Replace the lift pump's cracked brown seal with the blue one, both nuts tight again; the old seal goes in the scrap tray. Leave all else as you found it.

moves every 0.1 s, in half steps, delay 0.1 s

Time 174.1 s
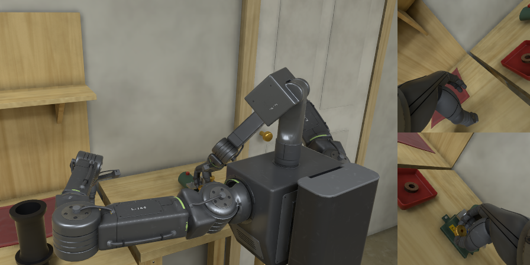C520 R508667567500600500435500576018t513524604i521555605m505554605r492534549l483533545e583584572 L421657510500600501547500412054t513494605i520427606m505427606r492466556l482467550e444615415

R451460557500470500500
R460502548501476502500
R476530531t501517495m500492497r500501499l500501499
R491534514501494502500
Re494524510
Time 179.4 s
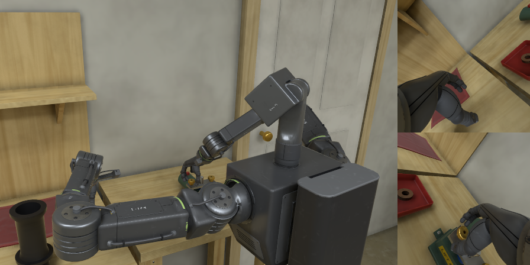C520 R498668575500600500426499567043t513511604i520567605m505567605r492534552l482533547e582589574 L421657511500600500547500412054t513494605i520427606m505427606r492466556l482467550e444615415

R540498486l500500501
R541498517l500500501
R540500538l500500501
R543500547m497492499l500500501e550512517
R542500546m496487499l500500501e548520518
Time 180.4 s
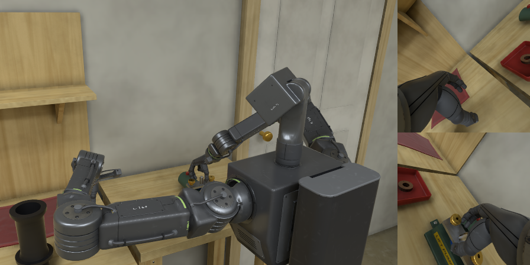C520 R504668578500600500423500564042t513511604i519566605m504564605r492533555l482533549e589591577 L422656511500600501547501412054t513494605i520427606m505427606r492466556l482467550e444615415

R485500438
R525498448
R544498484
R542500516
R538502539m499497499
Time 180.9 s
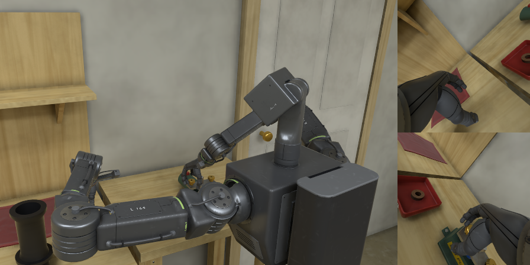C520 R500668568499600501423499564045t513511604i520567605m506570606r492533555l482533550e584591576 L421657510500600501547500412054t513494605i520427606m505427606r492466556l482467550e444615415

R542502550m497493499e545498508
R544500549m495488499
R533500541m496485498
R492498524i496488500
R450498504i498489500m501500500
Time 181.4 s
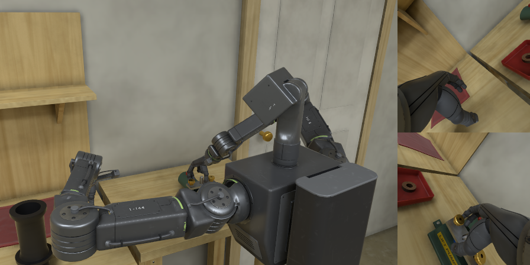C520 R506668577499600500423500563047t513511604i521575605m505566605r492533555l482533550e592591577 L421657511500600500547500412054t513494605i520427606m505427606r492466556l482467550e444615415

R431500473i499496500m501503501
R442500445i500501500
R485500438
R523498449m500501500
R544498484
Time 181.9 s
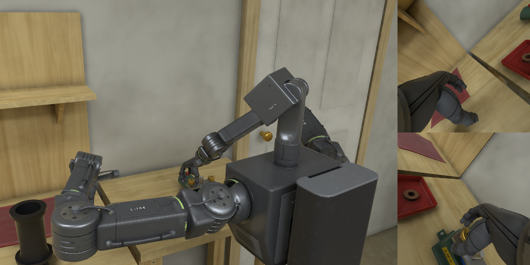C520 R497668571500600500423500564043t513511604i519566605m505567605r492533555l482533550e582591575 L421657510500600500547500412054t513494605i520427606m505427606r492466556l482467550e444615415

R542498516
R541500539e542498507
R544502549m497493499e545498508
R543500547m496487499
R533500541m497485499
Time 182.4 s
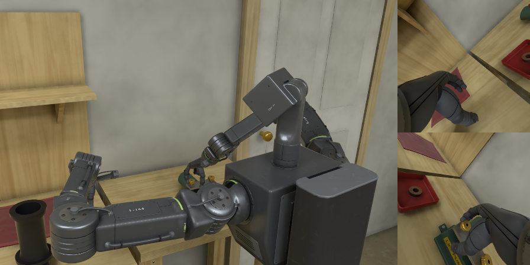C520 R503668572499600500422499563052t513511604i522573605m508578606r492533555l482533550e588591577 L420657510501600501547500412054t513494605i520427606m505427606r492466556l482467550e444615415

R492498524i497488500
R453498509i499489500m499500500
R444500500i500497500m500503500
R461500498i500501500
hold
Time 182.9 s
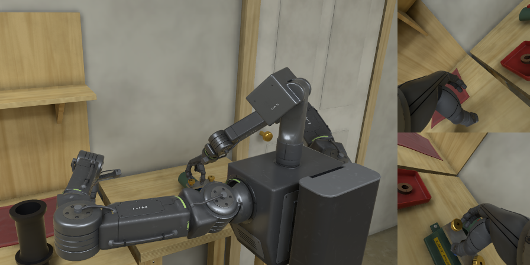C520 R501668578500600500423500564042t513511604i520565605m505566605r492533555l482533550e587591577 L421657510500600501547500412054t513494605i520427606m505427606r492466556l482467550e444615415

R503498501
hold
hold
R490500472
R483500446
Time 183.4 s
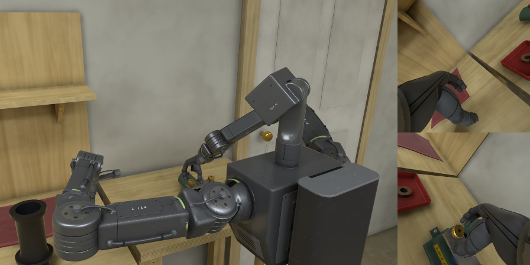C520 R499668578500600500423500564044t513511604i520567605m505567605r492533555l482533550e585592576 L421657510500600501547500412054t513494605i520427606m505427606r492466556l482467550e444615415

R498500436
R525498448
R541498483
R542498516e534494505
R541500539
